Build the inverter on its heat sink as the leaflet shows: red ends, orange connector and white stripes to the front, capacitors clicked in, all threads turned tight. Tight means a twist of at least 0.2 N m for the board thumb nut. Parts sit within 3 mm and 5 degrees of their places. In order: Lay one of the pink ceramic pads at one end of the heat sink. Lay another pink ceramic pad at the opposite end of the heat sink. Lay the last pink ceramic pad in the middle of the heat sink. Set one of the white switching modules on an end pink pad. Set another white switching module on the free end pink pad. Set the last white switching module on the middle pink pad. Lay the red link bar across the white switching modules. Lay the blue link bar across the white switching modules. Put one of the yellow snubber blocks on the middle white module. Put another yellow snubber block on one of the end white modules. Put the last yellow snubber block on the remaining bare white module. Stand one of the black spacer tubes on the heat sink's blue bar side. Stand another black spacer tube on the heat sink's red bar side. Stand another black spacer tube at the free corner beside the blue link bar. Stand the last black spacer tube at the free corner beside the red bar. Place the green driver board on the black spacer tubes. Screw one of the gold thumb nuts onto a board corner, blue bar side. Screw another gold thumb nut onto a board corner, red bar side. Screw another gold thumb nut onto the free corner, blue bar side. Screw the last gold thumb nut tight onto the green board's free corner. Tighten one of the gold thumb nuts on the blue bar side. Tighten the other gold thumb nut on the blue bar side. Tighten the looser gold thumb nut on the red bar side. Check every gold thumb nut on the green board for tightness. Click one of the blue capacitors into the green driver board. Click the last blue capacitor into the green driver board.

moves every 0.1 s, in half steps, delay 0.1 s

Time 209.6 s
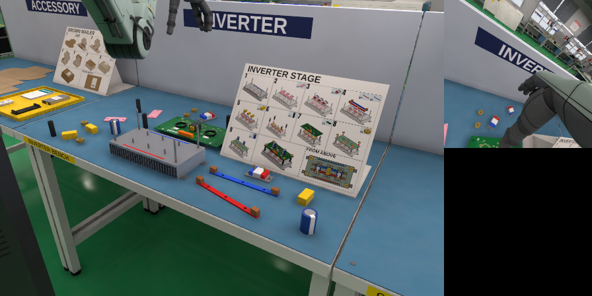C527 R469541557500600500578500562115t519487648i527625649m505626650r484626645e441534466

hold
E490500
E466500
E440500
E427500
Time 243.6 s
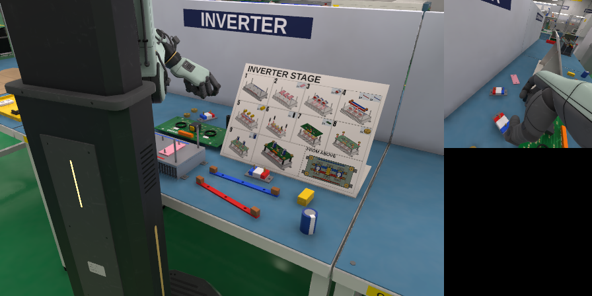C527 R488601549523591535584500446030t522522629i522590631m508552589r487548579e452559458

R608530480500554500500
R611530482498556500500
R611530482498556499500
R611530482500554498500
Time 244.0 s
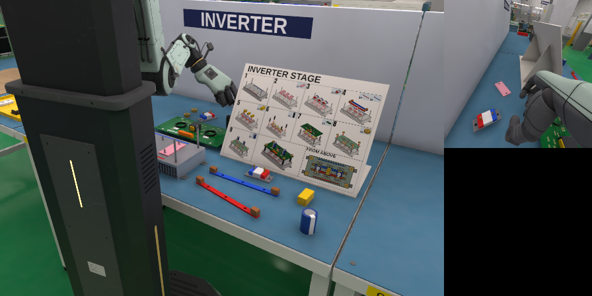C527 R513607544534591523555501416030t522522629i522590631m508552589r487548579e458557472

R607530483500552500500
R595526484500546500500
R579522487500538500500
R553522491500526500500
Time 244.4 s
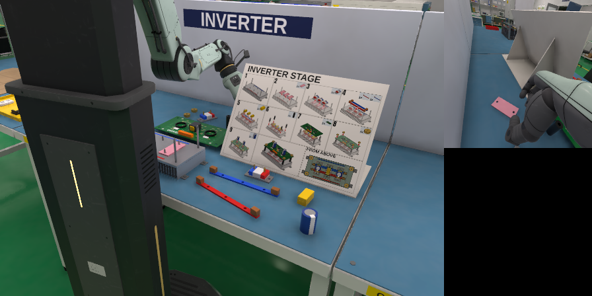C527 R535614540540591509521501402030t522522629i522590631m508552589r487548579e470550487

R530520495500516498500
R514512497
R504502499500502500500
hold
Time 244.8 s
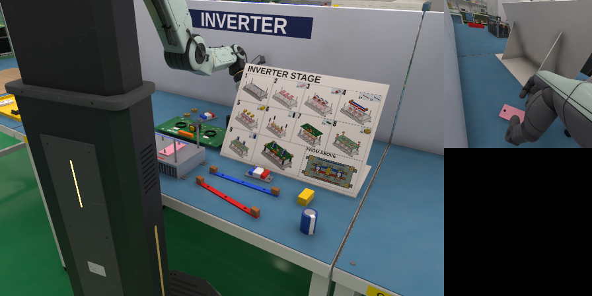C527 R541618538542591505510500401030t522522629i522590631m508552589r487548579e474548491

hold
R502526501
R504548501498498500500
R502548501
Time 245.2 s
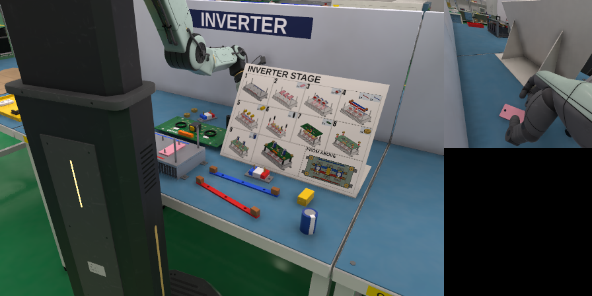C527 R542621538541591504510500401030t522522629i522590631m508552589r487548579e475546493

R500536502
R500520500
hold
R500500498
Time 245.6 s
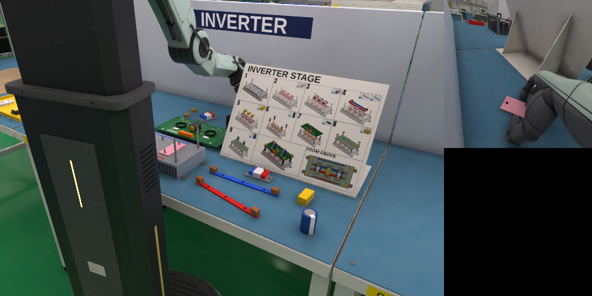C527 R542628539541591504511499401030t522522629i522590630m508552589r487548579e476545496

Ri499500500
Rt500502500i500498500
Rt500505500i500495500
hold
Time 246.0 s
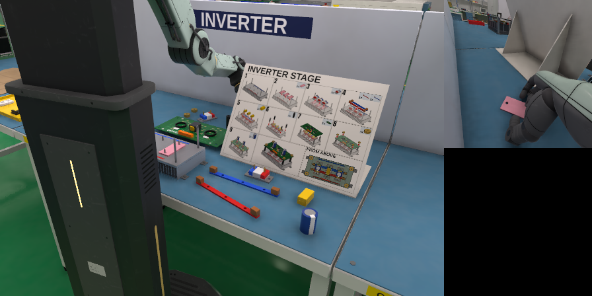C527 R542628539541591504511499401028t522523629i522589630m508552589r487548579e476545495

Rt500504500i501495500
Rt500504500i501495500
Ri501495500
Rt500503500i500495500
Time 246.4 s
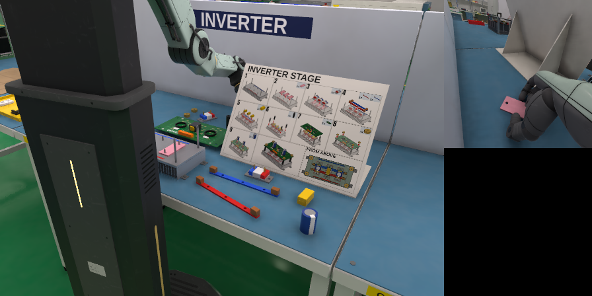C527 R542628539541591504511500401019t522529629i523582630m508552589r487548579e476545495

Rt500498500i500499500
Rt500501499i500497499m500500499r500500499
Rt501505498i501495498m500500496r500500496
Rt500504499i500497499
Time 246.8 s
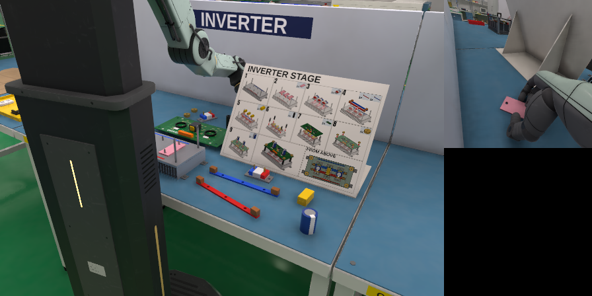C527 R542628538541591504511500401019t522528629i523580630m508552589r487548579e476545495

Ri501496498m500500496r500500496
Rt500504498i501495498m500500496r500500497
R500498500t500501499i501497499m500500496r500500497
R498480500i500497499m500500496r500501497
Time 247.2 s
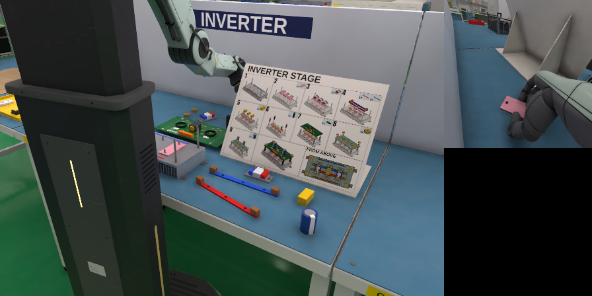C527 R542628539541591504511500401018t523530629i523581631m508552583r487548574e476545495

R496460501500498500500m500500497
R484444504500494500500t499501499m500501498r500501498
R466436506500488500500t500502499m500501498r500501498
R441440510500478500500t500503498i501496498m500501498r500501498
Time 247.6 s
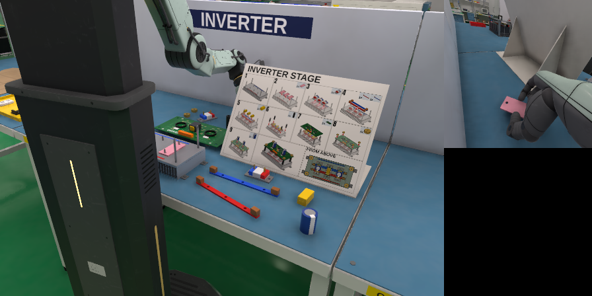C527 R539618539541591506514500401018t523529629i523581631m508553579r487550571e471549489

R419450513500470500500t500504498i501494498m500501498r500501498
R399466516500462498500t499504498i501493497m500500498r500501498
R387478518500458498500t499505498
R383490519500456500500m500500499
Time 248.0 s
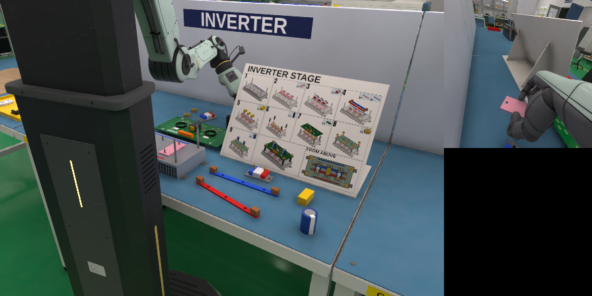C527 R520608543538591516538500408018t523530629i523581631m508554577r487551568e459555476

R383496519500456500500
R384498521500456500500
R382498522500454500500
R382500522500454502500
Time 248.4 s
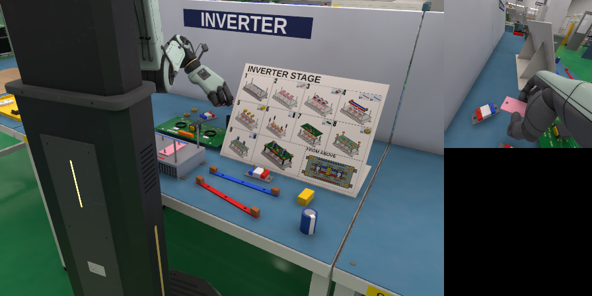C527 R494607548532591527566499425019t522530629i523581631m508554576r487551568e452558465

R384500521500454502500
R392500520500456502500
R401500517499462502500
R422498516500468502500
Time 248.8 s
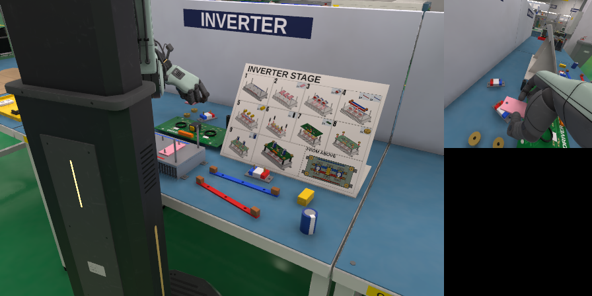C527 R469606552521591536587499451019t522530629i523581631m508554576r487551568e449559460

R441500512500476502500
R466502506500486502500
R488500503t500504498
Rt500503498i501494498
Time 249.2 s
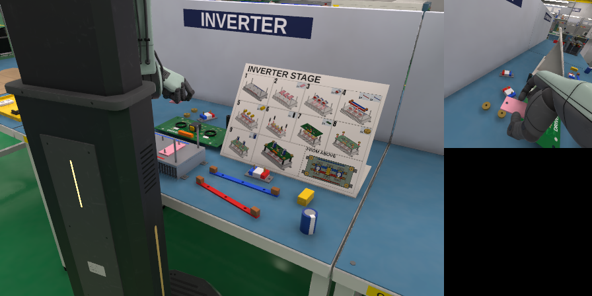C527 R458606555515591538593500464019t522530629i523581631m508554576r487551568e448559459

Rt500500499i501496499
Rm500500501r500500501
Rm500500502 B496500498
Ri500497499r500500502 B487500495
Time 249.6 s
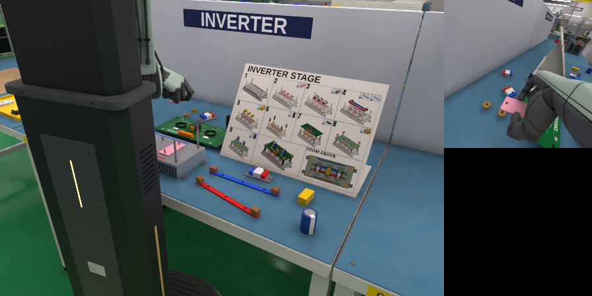C527 R458606555515591539593500464019t522529629i523580631m508554577r487551568e448559458

B477500491
B468500487
B460501484
B453501481
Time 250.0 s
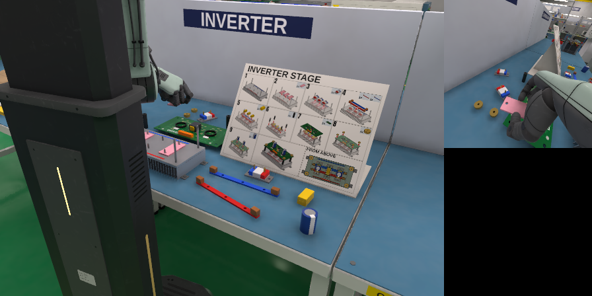C527 R458606544516591538592500461019t522529629i523580631m508554578r487551570e444559446

B447501481
B444501479
R499498498 B441501477
B441501477
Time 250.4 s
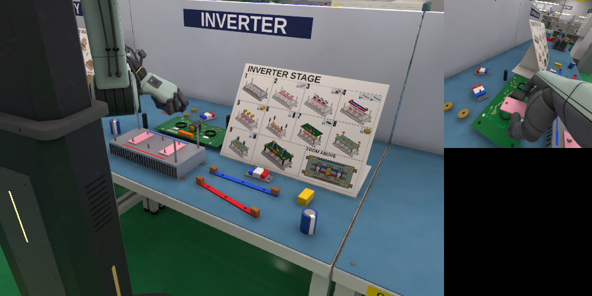C527 R456606521518591537589500455019t522529629i523580631m508554578r487551570e436559423

B442501478
B445501479
B450501481
B457501483
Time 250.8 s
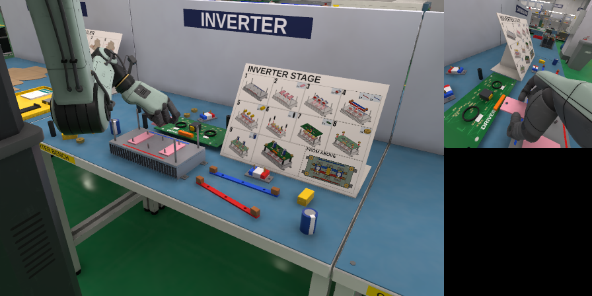C527 R452606496521591536586500450019t522529629i523580631m508554578r487551570e426559401

B464501486
B472500490
B481500494
B491500496
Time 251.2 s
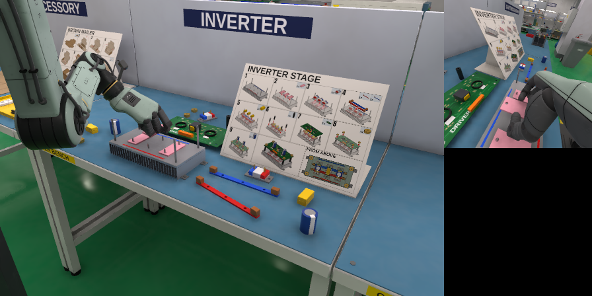C527 R449606482522591535584500446019t522529629i523580631m508554578r487551570e420559390

hold
R502502504
hold
hold
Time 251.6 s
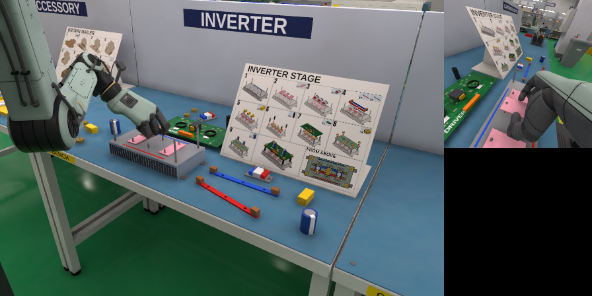C527 R449606482522591535584500446019t522529629i523580631m508554578r487551570e420559390

hold
R497518499
R498534501
R498526501
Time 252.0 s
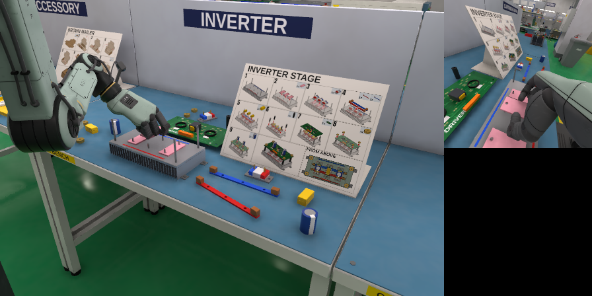C527 R449609481522591535584500446019t522529629i523580631m508554578r487551570e420559390

Rt499502499i501497498
Rr500500499
hold
Rt500501499i500497499r500499500
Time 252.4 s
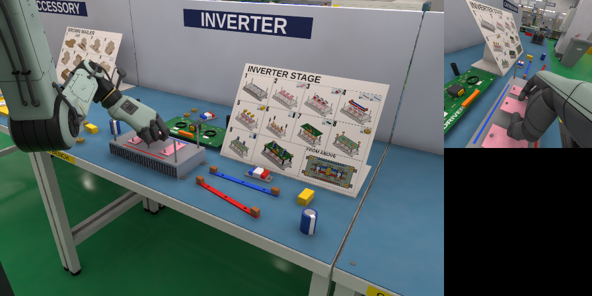C527 R448611481522591535584500446019t522529629i523581630m508554578r487551569e420559390

R503500501502500499500
R503500501504500498500
R503498501505500496500
R503498501505500496500
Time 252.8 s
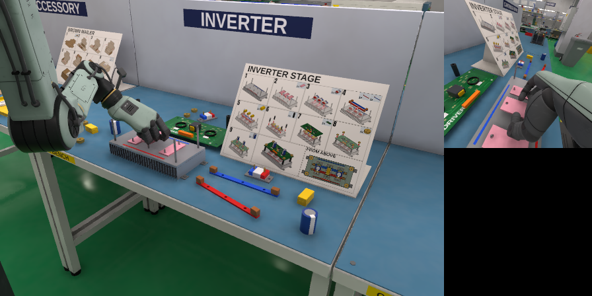C527 R449611482523590536584500446019t522529629i523581630m508554578r487550569e420559389

R502504499
R500508500
R500510500
R500510500
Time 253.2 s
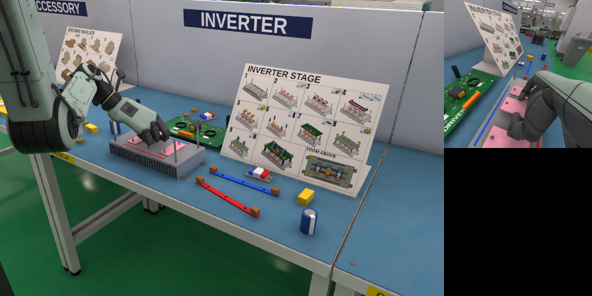C527 R449612482525589538584500446019t522529629i523581630m508554578r487550569e420559389

R500508500
R500508500
R500508500
R500510500
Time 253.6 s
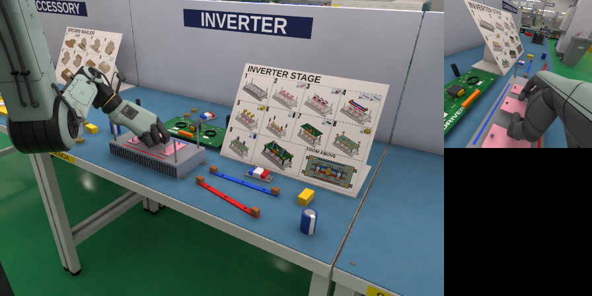C527 R449614482525589538584500446019t522529629i523581630m508554578r487550569e420559389

R500510500
R500508500
hold
hold
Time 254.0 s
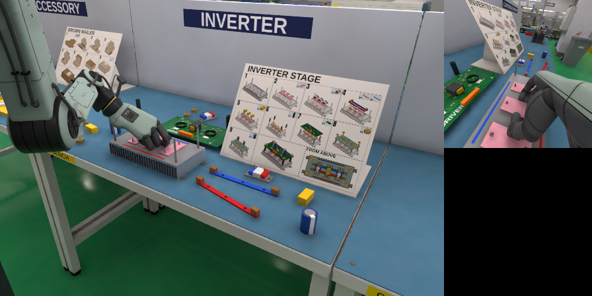C527 R449616482525589538584500446019t522529629i523581630m508554578r487550569e420559389

hold
Ri500498499
Rt500501500i500499500
Rt500499500i500501500
hold
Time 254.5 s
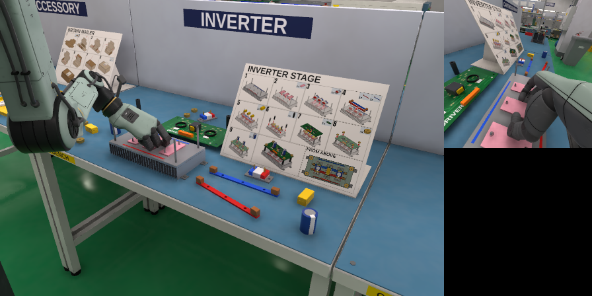C527 R449616482525589538584500446019t522529629i523581630m508554578r487550569e420559389

Rt500498500i500502500
R500498500t500496500i499505500m500499503r500499503
R500478500t500496500i499506500m500499506r500499506
R500456500m500500507r500499507
R500448500m500500507r500499506
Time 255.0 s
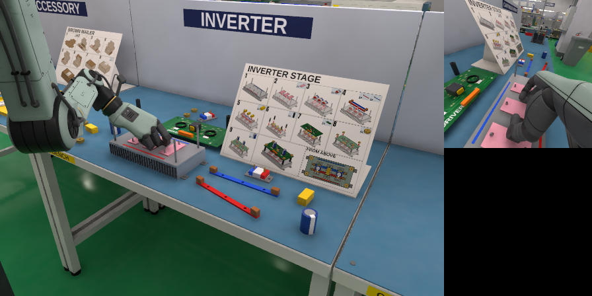C527 R449613482525589538584500446026t522525629i522587630m508553582r487549574e420559388

R502454499m500500505r500499504
R500474500
Rm500500502r500500501
hold
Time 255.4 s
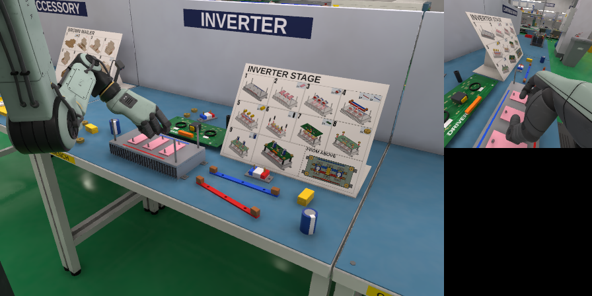C527 R449605482524589538584500446027t522524629i522588630m508553589r487548579e420559388

hold
hold
Rt501498504i500504506m500500505
Rt501489515i501516517m499505526
Rt500475519i504528518m498531550
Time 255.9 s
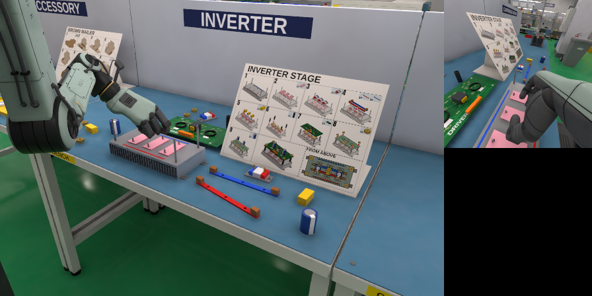C527 R449605482525589538584500446030t522523632i522591635m508552594r487548579e420559389

Rt500469512i505526510m498560550
Rt498477503i507517501m500563529
Rt497489499i506508499m503541507
Rt497495499m502518500
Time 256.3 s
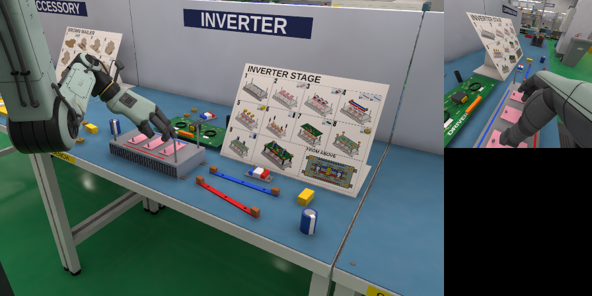C527 R449605482525589538584500446110t521490648i529623649m506616650r487548579e420559389

hold
R502496499t500506501i500496501m501497500
R509476496500496500500t500511501i500492501m500492500
R518454492498492501500t500512501i500490501m500489500
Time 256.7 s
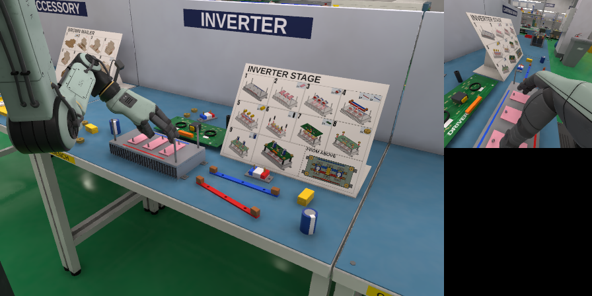C527 R449604482524589538584500446112t519491648i531622650m508623650r487548579e420559388

R539446484496486500500t500511500i500490500m500490500
R561450474494478501500t500510500i500490500m500490500
R574462470494474501500t500511500i500490499m500490500
R580474467494472501500t500511500i500490500m500489500
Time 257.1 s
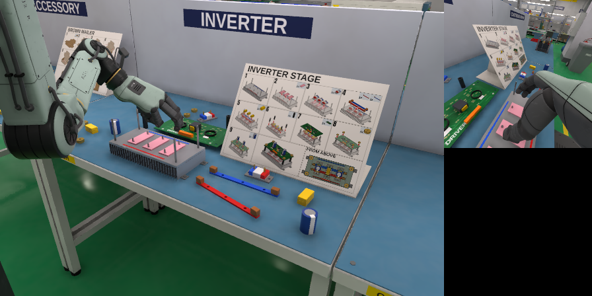C527 R459593477518591537591499458083t519506649i531608650m508609650r487548579e421560379

R581484466493470499500t500511500i500490500m500489500
R580492467492472497500t500504500i500490500m500489500
R575496467492472497500t500503500i500495500m500495500
R573498468494474496500t500502500i500496500m500496500
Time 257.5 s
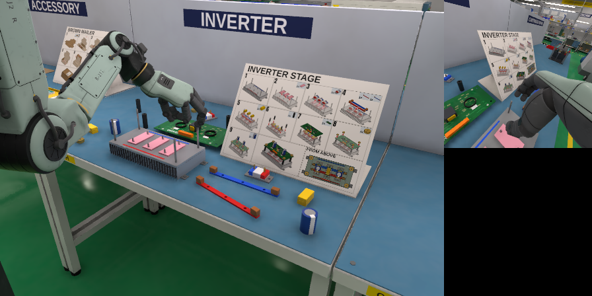C527 R477590470510593535598498480060t519517649i531595650m508595650r487548579e419560371

R572500470494476496500t500503500
R569500472495476498500t500501500
R565502474495476498500
R563502475494476496500t500501500i500499500m500499500
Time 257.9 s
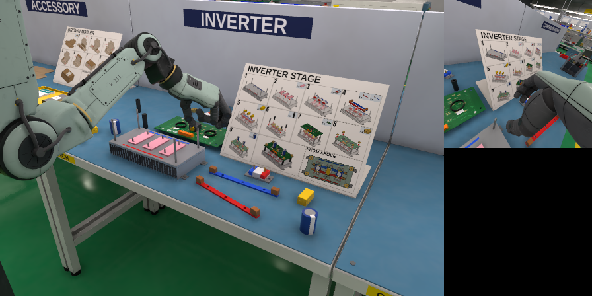C527 R492589463504595532600496500055t519519649i531593650m508593650r487548579e416559370

R563502475494478496500t500506500i500496500m500497500r500500499
R563500475494478496500t500501500i500499500m501500500r500500501
R561500476496478495500i500501500m500501500r500500501
R561500474496478495500
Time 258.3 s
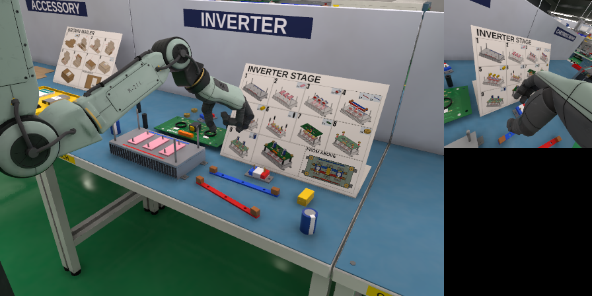C527 R506590457500596527598495518051t519521649i531591650m508592650r487548579e418560374

R564498472493476494500
R564500472493476494500
R567500473494476496500
R571502471496474495500
